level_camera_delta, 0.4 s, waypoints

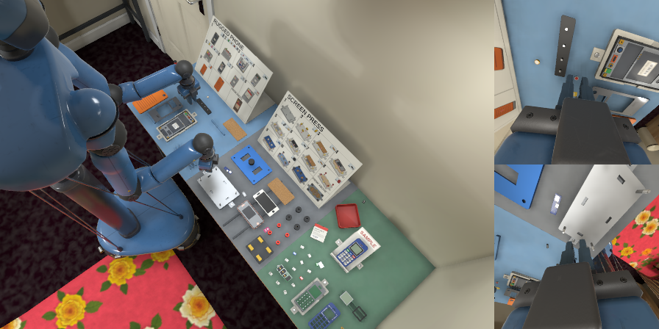R -159 1316 560, 0 100 -1, -13 -1 -99, 13. L -265 1364 936, -1 100 0, -75 -1 -67, 16. Base. Camera 1407, 0 92 40, 100 0 0

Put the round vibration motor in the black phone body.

L499528499500500499500 B500500500
